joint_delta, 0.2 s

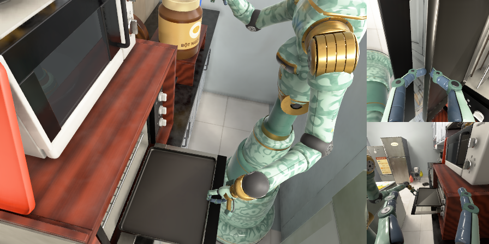R joints 36 35 -9 113 117 -72 50, 353 -74 502, 2 100 -7, 100 -2 1, 83, tips 0 -50 96, 0 49 97. L joints -18 7 49 104 -136 71 -48, 227 402 117, 57 0 -82, 82 0 57, 1, tips 0 5 96, 0 -7 94. Torso joints 561. Camera 277 748 834, 10 -66 -75, -97 -22 6

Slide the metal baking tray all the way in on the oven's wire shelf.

R500500500499500500499500 L487494533568537534512499t500475478i500531472
